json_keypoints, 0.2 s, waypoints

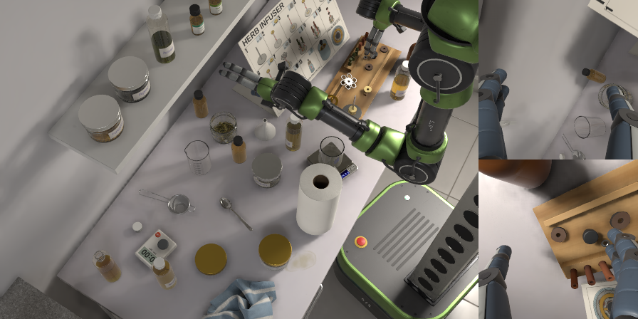R 483 -242 61, -8 -10 -99, 3 99 -10, 126, tips 0 -73 146, 12 72 147, -12 72 147. L 550 334 305, 92 14 -36, -27 -43 -86, 126, tips 0 75 145, 12 -74 147, -12 -74 147. Base. Camera -200 951 1588, 39 -30 -87, -68 -74 -5
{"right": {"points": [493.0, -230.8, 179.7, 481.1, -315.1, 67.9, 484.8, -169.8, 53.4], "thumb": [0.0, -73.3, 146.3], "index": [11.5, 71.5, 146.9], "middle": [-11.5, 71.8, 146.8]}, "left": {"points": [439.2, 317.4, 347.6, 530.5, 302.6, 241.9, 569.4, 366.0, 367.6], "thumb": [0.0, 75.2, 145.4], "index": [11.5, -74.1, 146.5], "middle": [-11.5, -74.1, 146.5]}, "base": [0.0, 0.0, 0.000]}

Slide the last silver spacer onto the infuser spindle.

{"right": {"points": [494.0, -227.2, 182.2, 484.1, -300.2, 68.2, 482.9, -173.8, 57.9], "thumb": [0.0, -62.7, 145.8], "index": [11.5, 60.5, 146.9], "middle": [-11.5, 60.8, 146.8]}, "left": {"points": [439.1, 317.4, 347.6, 530.5, 302.6, 241.9, 569.3, 366.1, 367.7]}, "base": [0.1, -0.1, 0.000]}
